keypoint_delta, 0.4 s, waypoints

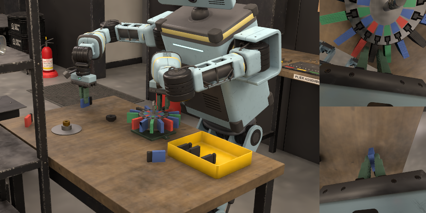R -324 632 1927, 0 100 0, -82 0 58, 11. L 26 612 1762, 0 100 1, -90 -1 44, 21. Base. Camera 682, 1 32 95, 100 -2 0

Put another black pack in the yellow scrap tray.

R504498494492500507510500495 L501495500518500491481500509
